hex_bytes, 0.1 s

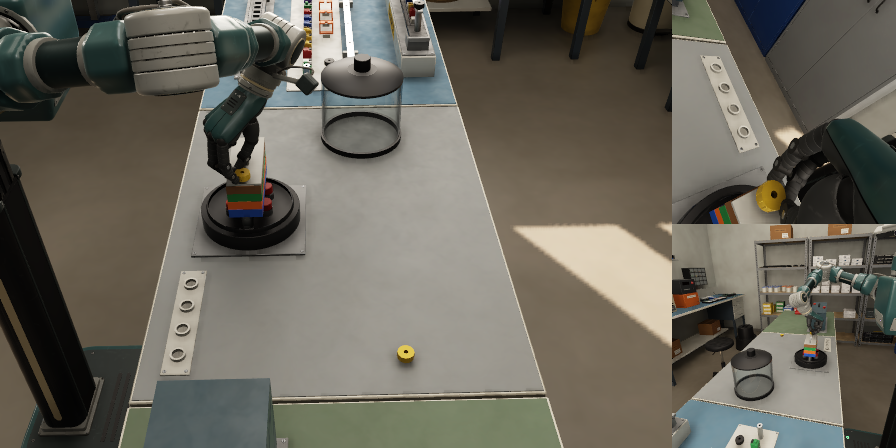R -166 680 941, 0 100 -1, -77 -1 -63, 0, tips 5 40 120, 25 59 125, 6 52 120, -10 41 57, -22 41 52. Base. Camera 832, 0 65 76, 100 0 0

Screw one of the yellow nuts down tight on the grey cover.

7FE7FF8047FB7FEA9BFFF800800800800800800800800800800800800800800800800800800
